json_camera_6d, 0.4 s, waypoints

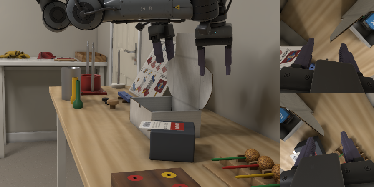R 206 -65 1058, 10 94 32, 96 -1 -27, 58. L 93 -130 1421, 16 98 11, -65 19 -74, 58. Base. Camera 1186, 3 -98 -17
{"right": {"position": [0.206, -0.065, 1.058], "rotation": [0.256, -0.334, 0.907, 0.962, -0.007, -0.273], "gripper": 0.058}, "left": {"position": [0.093, -0.130, 1.421], "rotation": [0.742, -0.048, -0.669, -0.650, 0.191, -0.735], "gripper": 0.058}, "base": [0.000, 0.000, 0.000]}

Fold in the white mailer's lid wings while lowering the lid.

{"right": {"position": [0.200, -0.057, 1.080], "rotation": [-0.052, -0.308, 0.950, 0.999, -0.014, 0.050], "gripper": 0.058}, "left": {"position": [0.100, -0.116, 1.404], "rotation": [0.511, 0.023, -0.859, -0.856, 0.097, -0.507], "gripper": 0.058}, "base": [0.000, 0.000, 0.000]}
